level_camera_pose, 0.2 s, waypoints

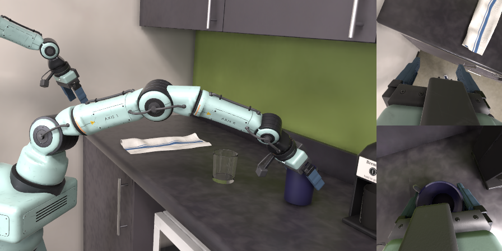R 369 403 1084, 64 70 32, 44 0 -90, 86. L -411 299 1527, 37 87 34, 68 0 -73, 94. Camera 1373, 1 24 97, 100 -6 0
R592601521564570532544500410086 L397575632537587534568500427094

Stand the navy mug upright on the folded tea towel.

R589587526564570532545500411076
